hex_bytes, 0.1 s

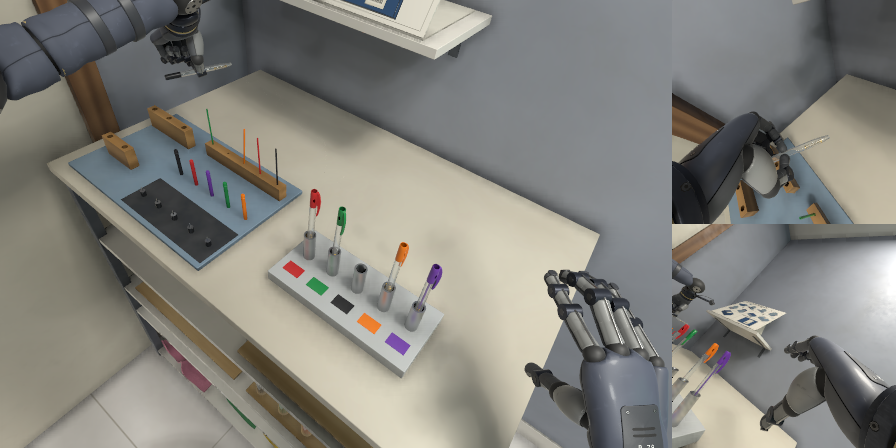R 257 372 215, -6 43 90, -3 -90 43, 96, tips 15 -12 123, 21 106 124, 4 106 125, -13 107 122, -28 104 102. L -247 399 771, 11 99 9, 61 0 -79, 0, tips 17 -36 107, 19 -53 108, 6 -44 64, -10 -42 58, -22 -41 52. Base. Camera 553, 6 72 69, 100 -8 0

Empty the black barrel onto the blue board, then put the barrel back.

8008008008008008000008008008008008008008008008008008008008008008007DD7EC8E8800800800FF3800800800800800800800800800800800800800800800800800800
